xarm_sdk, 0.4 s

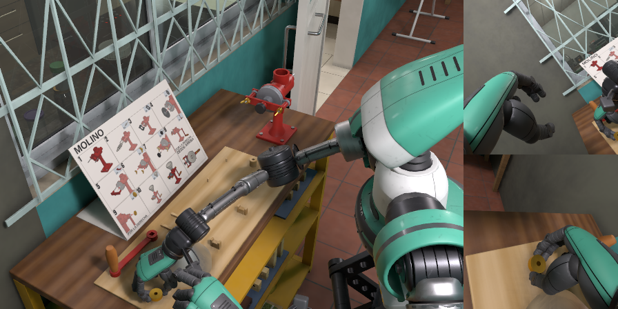R 608 108 24, 0 -1 -100, 95 32 0, 24, tips 15 26 124, 24 66 125, 6 65 125, -10 40 60, -21 40 54. L 492 288 276, 63 -44 -64, -53 36 -77, 47, tips 15 -16 124, 23 -78 126, 6 -77 126, -10 -40 66, -21 -39 59. Base. Camera 379 823 1024, 5 -79 -62, -100 -6 0
right.set_servo_cartesian([608.1, 108.2, 23.6, -179.9, 0.3, 108.6])
right.set_gripper_position(211)
right.move_thumb(15.2, 26.4, 123.8)
right.move_index(23.7, 65.9, 125.3)
right.move_middle(6.4, 64.6, 124.8)
right.move_ring(-9.6, 40.0, 59.6)
right.move_little(-21.2, 39.9, 53.6)
left.set_servo_cartesian([491.8, 287.6, 275.5, -129.9, -0.3, -125.0])
left.set_gripper_position(412)
left.move_thumb(15.0, -15.9, 124.4)
left.move_index(23.2, -77.8, 125.8)
left.move_middle(6.2, -77.1, 125.6)
left.move_ring(-10.0, -39.9, 65.9)
left.move_little(-21.4, -39.1, 59.1)
base.move(0.0, 0.0, 0.0)

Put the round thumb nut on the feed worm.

right.set_servo_cartesian([607.8, 105.5, 53.8, -179.6, 0.3, 109.3])
right.set_gripper_position(80)
right.move_thumb(17.2, 44.9, 118.5)
right.move_index(22.0, 55.4, 122.4)
right.move_middle(6.2, 56.2, 121.8)
right.move_ring(-10.1, 41.4, 56.9)
right.move_little(-21.1, 40.8, 52.0)
left.set_servo_cartesian([492.0, 287.5, 275.5, -129.9, -0.3, -125.0])
left.set_gripper_position(414)
left.move_thumb(14.9, -15.6, 124.5)
left.move_index(23.2, -77.6, 125.8)
left.move_middle(6.2, -77.9, 125.6)
left.move_ring(-10.3, -40.0, 65.4)
left.move_little(-21.2, -39.7, 58.3)
base.move(0.0, 0.1, 0.0)
